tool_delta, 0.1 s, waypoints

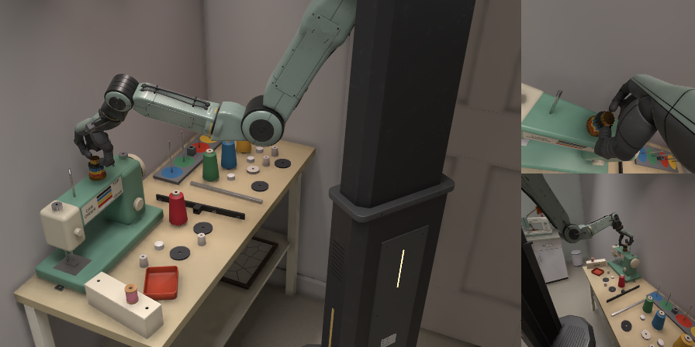R -433 831 1369, 0 100 0, -78 0 62, 20, tips 22 29 129, 23 83 130, 8 53 83, -13 50 74. Base. Camera 1102, 0 54 84, 100 0 0

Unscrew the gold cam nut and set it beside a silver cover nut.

R501500499498482474498t500502500i500499501m500500507r500498505 B500500499
